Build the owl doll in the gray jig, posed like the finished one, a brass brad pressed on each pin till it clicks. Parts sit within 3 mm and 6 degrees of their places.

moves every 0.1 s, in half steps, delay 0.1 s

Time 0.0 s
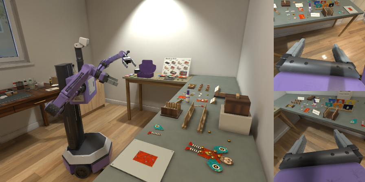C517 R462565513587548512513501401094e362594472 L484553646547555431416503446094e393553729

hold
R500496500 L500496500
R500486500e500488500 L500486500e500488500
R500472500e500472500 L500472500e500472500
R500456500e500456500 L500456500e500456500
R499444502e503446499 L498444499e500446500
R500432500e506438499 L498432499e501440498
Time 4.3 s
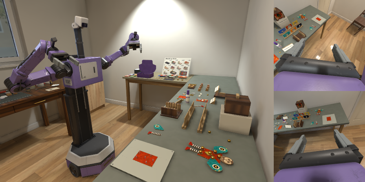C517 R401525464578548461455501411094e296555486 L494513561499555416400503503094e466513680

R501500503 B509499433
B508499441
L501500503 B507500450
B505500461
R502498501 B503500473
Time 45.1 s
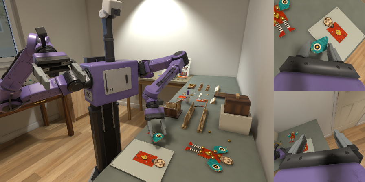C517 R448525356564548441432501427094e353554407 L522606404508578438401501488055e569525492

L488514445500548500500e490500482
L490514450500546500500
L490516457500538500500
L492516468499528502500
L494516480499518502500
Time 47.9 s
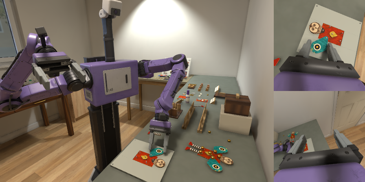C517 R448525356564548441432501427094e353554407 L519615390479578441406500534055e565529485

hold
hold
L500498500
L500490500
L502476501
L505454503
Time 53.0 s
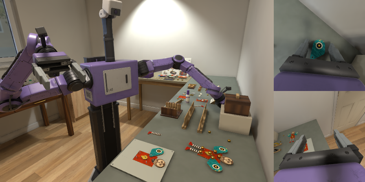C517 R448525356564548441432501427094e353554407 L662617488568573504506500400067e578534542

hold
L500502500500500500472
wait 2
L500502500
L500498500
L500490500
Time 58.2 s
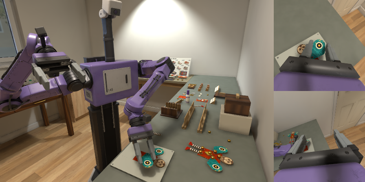C517 R448525356564548441432501427094e353554407 L506607364522573435405501469044e539530462

L498522496499502502500
hold
hold
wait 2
L502502501500498500500
L503504502501496498500
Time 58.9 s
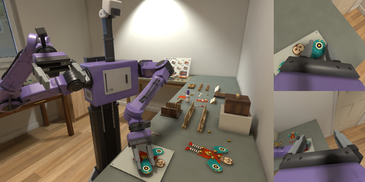C517 R448525356564548441432501427094e353554407 L505611363520573435405500470044e537535461

L503506502
L502506501
L500508500
L500508500
L500510500
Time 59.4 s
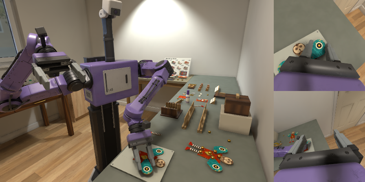C517 R448525356564548441432501427094e353554407 L505612363522573436405501468044e537535460

L500510500
L499512502
L500512500
hold
hold
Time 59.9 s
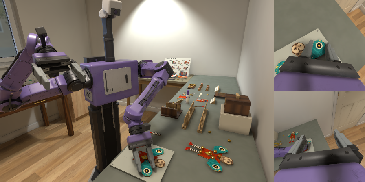C517 R448525356564548441432501427094e353554407 L505614363522573436405501468044e536536460

hold
L500500500502500501510
L500500500502500501507
hold
hold
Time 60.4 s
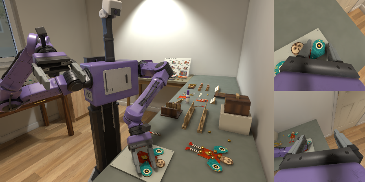C517 R448525356564548441432501427094e353554407 L505615363522574436405500468051e536537460

hold
L500490500
L501478503
L504458505e506466506
L510444514500498500500
L530436541503490502500
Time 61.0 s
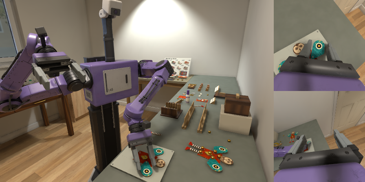C517 R448525356564548441432501427094e353554407 L505611363522574436405500468051e537535460

L554438571509484504485
L572446598513478506500
L582454609514476507500
L583464614514476507500
L583470614514474507500
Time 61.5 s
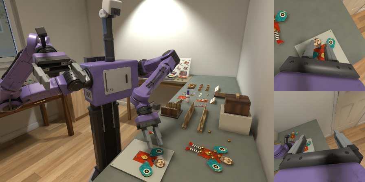C517 R448525356564548441432501427094e353554407 L517599380527578444410500457036e547521470

L583476614514474507500
L585478615516474508500
L584480617516474508500
L585482618516474508500
L584484617513474509500
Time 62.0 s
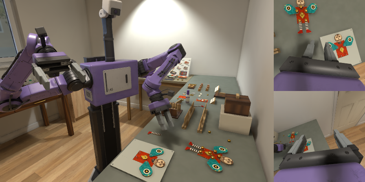C517 R448525356565548441432501427094e353554407 L535593404531585457419500442036e561513488

L584486617512474510500e542484611
L584488617514474512500
L582490619514474512500
L582490619514474512500
L584492620512474510500
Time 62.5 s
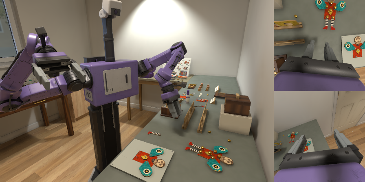C517 R448525356564548441432501427094e353554407 L552590428530590470431499428036e570510512

L585494618511474512500
L582496619511472512500
L582498619511472512500
L581498618511474512500
L581502618510474514500
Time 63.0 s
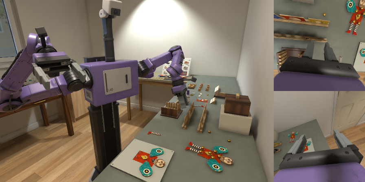C517 R448525356565548441432501427094e353554407 L569589453527595482446499416036e573516540

L581504618510474514500
L581506618510474514500
L582508616510474514500
L580512615509474515500e465640575
L580516615509474515500e460628557
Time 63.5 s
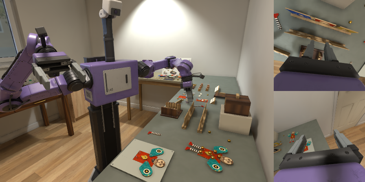C517 R448525356565548441432501427094e353554407 L586589477519598491462499408036e569536564

L578520618507474514500e454602549
L578524618507474514500e456576538
L576530617507474514500e459554533
L577536613506474516500
L575550609505474515500
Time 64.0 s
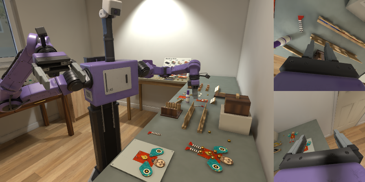C517 R448525356564548441432501427094e353554407 L602594501509600497479499402036e560558574

L572560602504476512500
L556572582503482509500
L540576560503488507500
L521574533
L511566517502496501500
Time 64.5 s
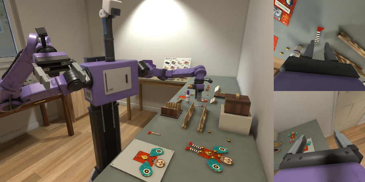C517 R448525356564548441432501427094e353554407 L614607518500600499493499400036e555563577

L504554505
L502544501
L500534500
L500526500
L500518500
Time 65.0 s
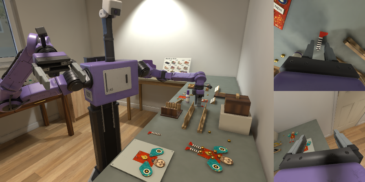C517 R448525356564548441432501427094e353554407 L614617520500600500494500400036e553566577

L500512500
hold
hold
hold
L500502500500500500474
hold
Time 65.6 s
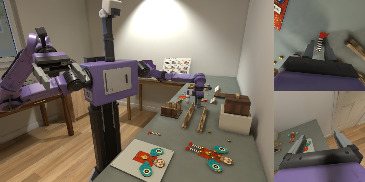C517 R448525356564548441432501427094e353554407 L614619520500600500494500400036e553567577

hold
hold
L500496500
L500486500500500500495
L498468499
L497448498500502500500
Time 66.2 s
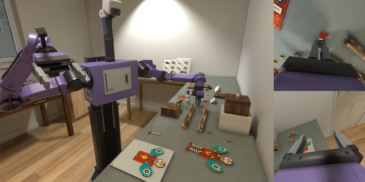C517 R448525356564548441432501427094e353554407 L615618520500600500494500400014e553567577

L488426490500508500500
L478404476502520501500
L463398461502532501500
L452408449502540501500
L445430445499546502500
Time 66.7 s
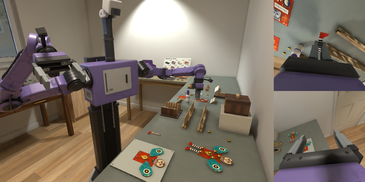C517 R448525356564548441432501427094e353554407 L610601515501600500482500402014e555561578

L445446442499548502500
L445460442499548502500
L445468442500548500500
L443474441500548500500
L444478439500548500500
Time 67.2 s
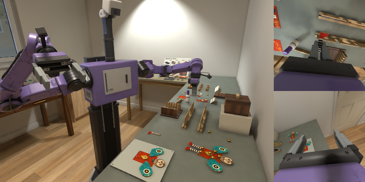C517 R448525356564548441432501427094e353554407 L599591503501600500449501414014e559555575

L444482439499548502500
L445486442499546502500
L445490442499546502500
L445492442500548500500
L445494442499548502500
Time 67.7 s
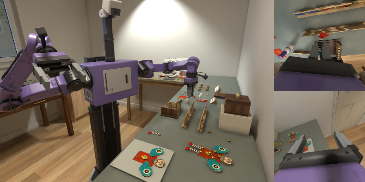C517 R448525356564548441432501427094e353554407 L587587491500600501423500436014e564547571

L443494441499548502500
L445496442497546501500
L443498441497548501500
L446500441497548501500
L444502439499548502500
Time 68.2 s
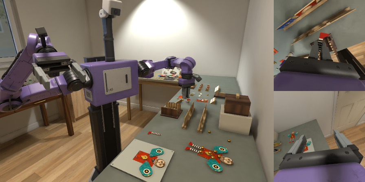C517 R448525356564548441432501427094e353554407 L575586478500600500406500467014e570536563

L446502441500548500500
L444504439500548500500
L446504441497548501500
L444506439497546501500
L446506441497548501500
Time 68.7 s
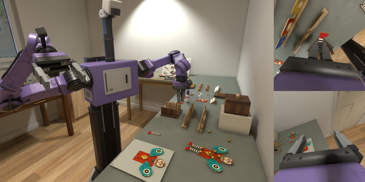C517 R448525356564548441432501427094e353554407 L564587466500600501400500502014e573525550

L444506439499548502500
L444508439499548502500
L444508439499548502500
L446510441497548501500
L446510441497548501500
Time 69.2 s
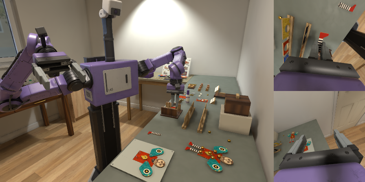C517 R448525356564548441432501427094e353554407 L552589453500600501407500536014e575517534

L446512441499548502500
L444512439499548502500
L443514441500548500500
L443514441498546499500
L446514441498546499500
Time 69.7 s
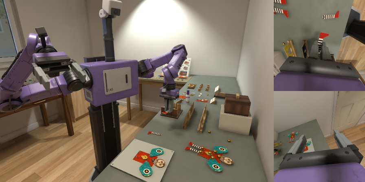C517 R448525356564548441432501427094e353554407 L540591441500600501425500566014e573514516

L446514441499548502500
L446516441499548502500
L443516441499548502500
L443518441499548502500
L445518442499548502500
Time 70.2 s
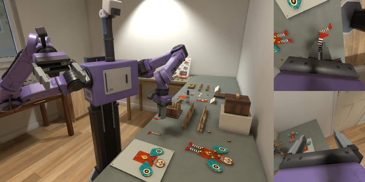C517 R448525356564548441432501427094e353554407 L529595428500600501452500588014e568514499

L445520442497548501500
L445520442498546499500
L445520442498548499500
L445520442500548500500
L445524442499548502500
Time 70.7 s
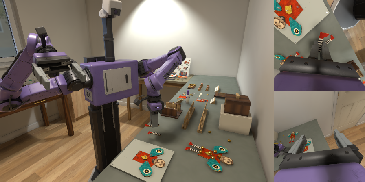C517 R448525356564548441432501427094e353554407 L517599416500600500485500599014e560517484

L445524442499546502500
L445526442499546502500
L445526442498548499500
L443530441498548499500
L443534441498548499500
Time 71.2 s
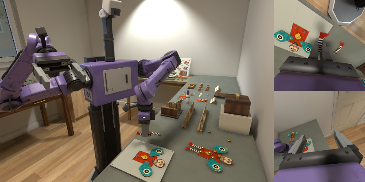C517 R448525356564548441432501427094e353554407 L505604403500600501520499598014e550522471

L449534447499544502500
L457534455499538502500
L470530466499528502500
L481526478498518499500
L490520489
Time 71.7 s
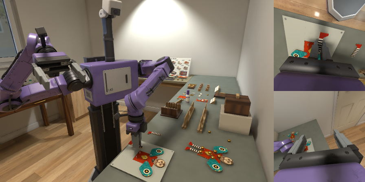C517 R448525356564548441432501427094e353554407 L496611393499600501547500588014e538530462

hold
L498504499
hold
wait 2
L500502500
L500504500
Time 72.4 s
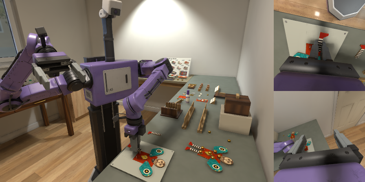C517 R448525356564548441432501427094e353554407 L495613392500600500549500587014e536532460

L499506502
L499506502
L499508502
L500510500
L500510500
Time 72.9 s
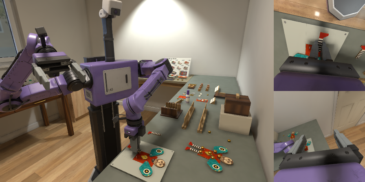C517 R448525356564548441432501427094e353554407 L494614392500600500549500587014e536532460

L500510500
L500510500
L500510500
hold
L500504500
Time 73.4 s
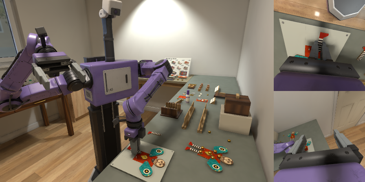C517 R448525356564548441432501427094e353554407 L494617392500600500549500587014e535534460

hold
hold
hold
L500500500500500500510
L500500500500500500506
L500498500
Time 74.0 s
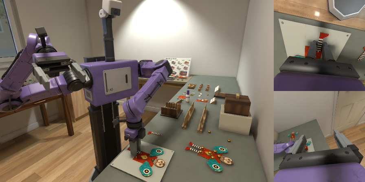C517 R448525356564548441432501427094e353554407 L494617392500600500549500587023e535534460

L500490500
L502478501
L502460504501498503500
L504448508502492504500
L508450517504480508500
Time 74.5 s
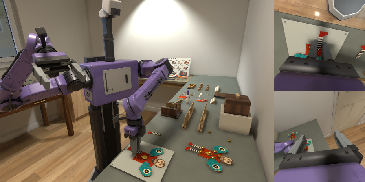C517 R448525356564548441432501427094e353554407 L495613392500600500548500587020e536532460

L516460527505468510540
L520474535506462516540
L521482538505458518540
L521488538507458519538
L519490536505456518500
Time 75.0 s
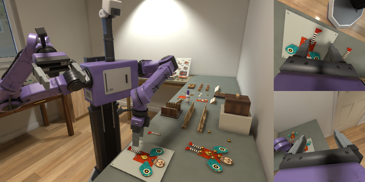C517 R448525356564548441432501427094e353554407 L498606398490599502526501596080e544529465

L520492535504458519500
L520494535502458518500
L520494535500458519500
L520496535500456519500
L521496533500456519500
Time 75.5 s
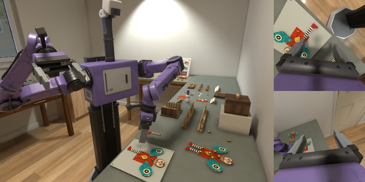C517 R448525356564548441432501427094e353554407 L502604406476597498495501600094e557530475

L521496533498458518500
L521498533496458517500e549508563
L522498531495458518500e547508567
L522500531493458517500
L524500530493458517500
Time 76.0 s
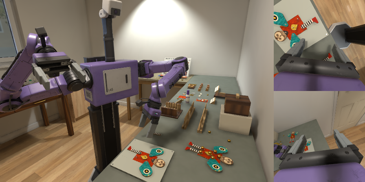C517 R448525356564548441432501427094e353554407 L506604412466593486464500593094e568533487

L524502530492458516500
L524502530492458516500
L525502531490458515500
L525502531488458514500
L526504529488456514500
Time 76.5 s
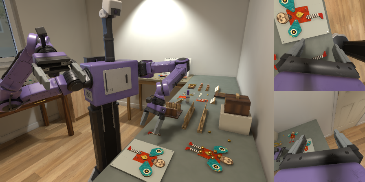C517 R448525356564548441432501427094e353554407 L511604419462587469437500578094e575535503

L526506529487456513500
L526508529487456513500
L526510529485458512500
L523512527486464510500
L521516523488470507500
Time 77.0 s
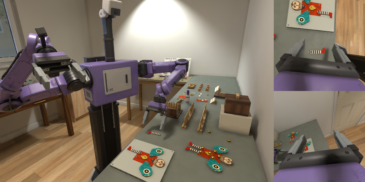C517 R448525356564548441432501427094e353554407 L517606425468580449416500554094e579539519

L513526516492478504500
L509540508
L503544502
L502542501
L500534500
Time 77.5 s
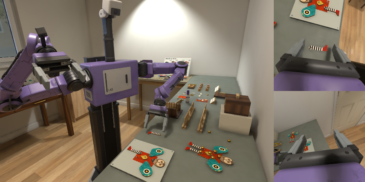C517 R448525356564548441432501427094e353554407 L519612427472576442410500543094e580544526

L500526500
L500518500
hold
L500506500
L500502500
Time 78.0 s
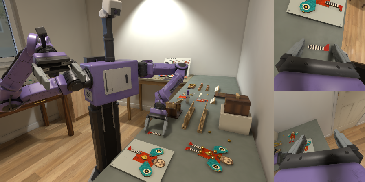C517 R448525356564548441432501427094e353554407 L519617428472577442410500543094e580547525

hold
hold
L500500500500500500473
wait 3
L500496500
L500486500500500500495
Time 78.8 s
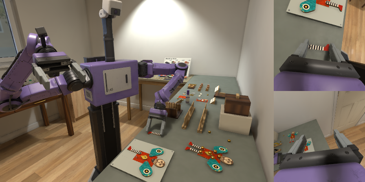C517 R448525356564548441432501427094e353554407 L519617428472577442410500543071e580547525

L496472495
L492456487
L474450466
L452450438500502500500
L436462412500504500500
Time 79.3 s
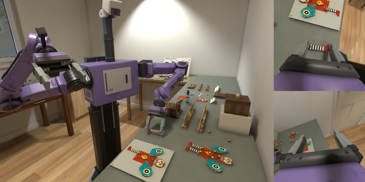C517 R448525356564548441432501427094e353554407 L518611426472577442410500543071e580544523

L425474399e472498372
L421484394500504500500e463506373
L420492392499504502500
L420500392497506501500
L421510394
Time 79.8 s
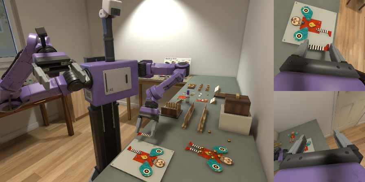C517 R448525356564548441432501427094e353554407 L503605405471577443411500546071e574543497

L428516402498504499500
L441520418
L459522442
L477524466499502502500
L489520483
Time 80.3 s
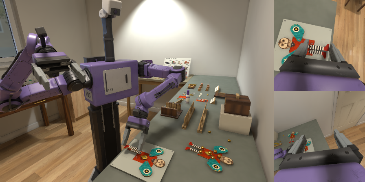C517 R448525356564548441432501427094e353554407 L489608386469577444412500548071e561546477

hold
hold
hold
hold
L500502500
L500504500
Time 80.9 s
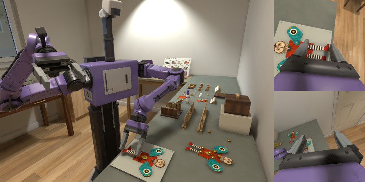C517 R448525356564548441432501427094e353554407 L488611384468576444413500549071e559548476

L500506500
L500508500
L500508500
L500510500
L500510500
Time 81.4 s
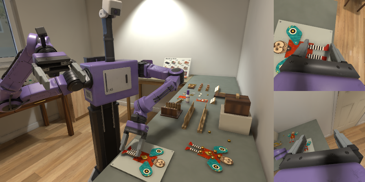C517 R448525356564548441432501427094e353554407 L488612384468576444413500549071e559549475

L500512500
L500512500
L500510500
hold
hold
